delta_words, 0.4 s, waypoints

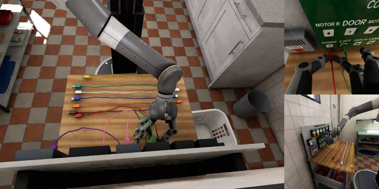R 145 674 156, -1 73 -68, -100 3 5, 10, tips 0 -20 176, 30 95 177, 0 13 177, -30 94 176. Camera 1565, 10 88 47, 99 -11 0

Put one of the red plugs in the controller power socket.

R right 1 down 3 near 5 tipaway 0 close 9t500509497i500499500m500487495r500499500
